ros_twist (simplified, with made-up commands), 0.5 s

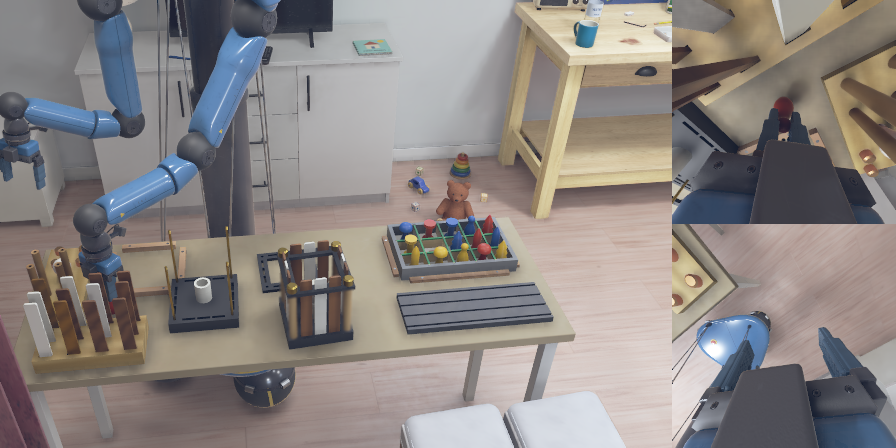R 312 -410 161, 8 -7 -99, 0 -100 7, 94. L 571 -9 65, 0 0 -100, -26 -97 0, 18. Base. Camera 1649 875 1226, -78 -22 -59, -28 96 1

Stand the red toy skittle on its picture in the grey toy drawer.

right_twist: {linear: {x: 0.000, y: 0.000, z: 0.000}, angular: {x: 0.00, y: 0.00, z: 0.00}}
right_gripper: {position: 0.094}
left_twist: {linear: {x: -0.024, y: 0.059, z: 0.169}, angular: {x: 0.00, y: -0.01, z: 0.03}}
left_gripper: {position: 0.000}
cmd_vel: {linear: {x: 0.000, y: 0.000}, angular: {z: 0.000}}
